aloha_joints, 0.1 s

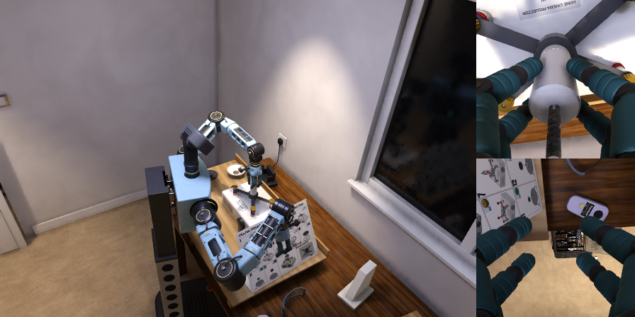R joints 111 90 -83 123 106 -113 114, 335 -370 404, 0 0 -100, 20 -98 0, 38, tips 19 -27 131, 19 28 131, -19 27 131, -19 -27 131. L joints 111 49 -106 120 -78 83 160, 402 153 298, 0 -1 -100, -4 100 -1, 19, tips 19 16 132, 19 -18 132, -19 -17 132, -19 17 131. Torso joints 758. Base. Camera -115 -1277 1607, 23 77 -60, 96 -27 3
[1.934, 0.855, -1.854, 2.087, -1.368, 1.444, 2.800, 0.17, 0.019, 0.016, 0.132, 0.019, -0.018, 0.132, -0.019, -0.017, 0.132, -0.019, 0.017, 0.131, 1.936, 1.577, -1.446, 2.152, 1.848, -1.976, 1.996, 0.34, 0.019, -0.027, 0.131, 0.019, 0.028, 0.131, -0.019, 0.027, 0.131, -0.019, -0.027, 0.131, 0.758, 0.000, 0.000, 0.000]

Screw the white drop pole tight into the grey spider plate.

[1.901, 0.860, -1.819, 2.086, -1.379, 1.465, 2.288, 0.00, 0.019, 0.002, 0.127, 0.019, 0.002, 0.124, -0.019, 0.004, 0.123, -0.019, -0.001, 0.124, 1.936, 1.577, -1.446, 2.153, 1.849, -1.976, 1.997, 0.35, 0.019, -0.027, 0.131, 0.019, 0.028, 0.131, -0.019, 0.027, 0.131, -0.019, -0.027, 0.131, 0.758, 0.000, 0.000, 0.000]
